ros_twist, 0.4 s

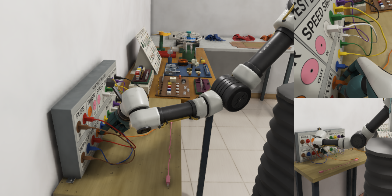R 599 -431 62, 68 -22 -70, -59 -73 -34, 0, tips 14 38 124, 16 58 125, 7 45 63, -10 43 56, -22 42 51. Base. Camera 753 303 532, -37 -83 -42, -91 41 0

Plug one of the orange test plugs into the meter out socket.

twist: {linear: {x: 0.025, y: -0.008, z: 0.003}, angular: {x: 0.03, y: 0.06, z: -0.20}}
gripper: {position: 0.000}
thumb: {thumb_x: 0.000, thumb_y: 0.000, thumb_z: 0.000}
index: {index_x: 0.000, index_y: 0.000, index_z: 0.000}
middle: {middle_x: 0.000, middle_y: 0.000, middle_z: 0.000}
ring: {ring_x: 0.000, ring_y: 0.000, ring_z: 0.000}
little: {little_x: 0.000, little_y: 0.000, little_z: 0.000}
cmd_vel: {linear: {x: 0.000, y: 0.000}, angular: {z: 0.000}}
